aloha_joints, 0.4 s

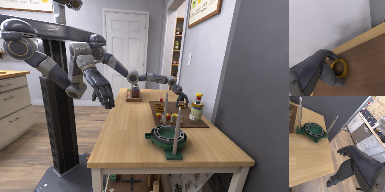R joints -62 47 50 112 -41 -98 -13, 475 -77 209, 0 0 -100, 100 0 0, 96, tips 15 -12 123, 21 106 124, 4 106 125, -13 107 122, -28 104 102. L joints 40 61 -7 21 -5 -47 18, 595 640 23, 0 0 -100, -62 -78 0, 66, tips 15 -4 125, 24 -86 125, 6 -85 125, -10 -40 65, -22 -39 59. Torso joints 593. Base. Camera 927 -436 406, -53 80 -28, 82 56 5
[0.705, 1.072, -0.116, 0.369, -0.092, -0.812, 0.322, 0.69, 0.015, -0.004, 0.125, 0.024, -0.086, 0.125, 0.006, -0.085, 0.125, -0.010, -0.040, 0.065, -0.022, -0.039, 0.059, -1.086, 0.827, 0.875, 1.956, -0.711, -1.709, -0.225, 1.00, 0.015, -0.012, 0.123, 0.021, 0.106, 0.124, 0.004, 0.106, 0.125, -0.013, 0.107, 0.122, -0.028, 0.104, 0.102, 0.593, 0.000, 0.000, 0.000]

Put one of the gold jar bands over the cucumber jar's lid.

[0.732, 0.997, -0.116, 0.569, -0.122, -0.950, 0.370, 0.51, 0.018, -0.048, 0.116, 0.022, -0.062, 0.122, 0.006, -0.063, 0.120, -0.010, -0.040, 0.061, -0.020, -0.040, 0.055, -1.086, 0.827, 0.875, 1.957, -0.712, -1.710, -0.225, 1.00, 0.015, -0.012, 0.123, 0.021, 0.106, 0.124, 0.004, 0.106, 0.125, -0.013, 0.107, 0.122, -0.028, 0.104, 0.102, 0.593, 0.000, 0.000, 0.000]
